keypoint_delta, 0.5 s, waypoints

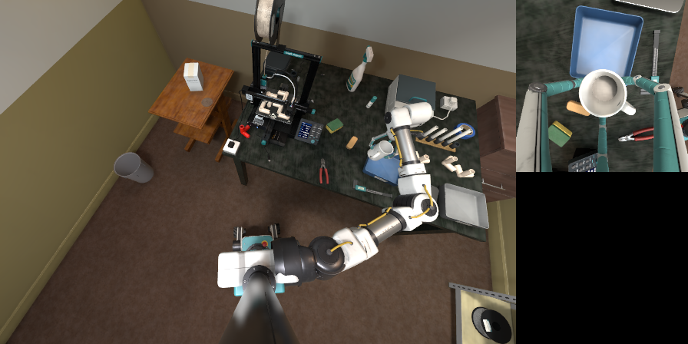R 662 871 464, 17 99 -1, -74 12 -66, 72, tips 0 -40 198, 37 23 199, -37 23 199. Base. Camera 1786, -1 93 36, 100 1 0

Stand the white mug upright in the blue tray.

R588531477517487499553498507t500534492i453471481m549473482 B500500500
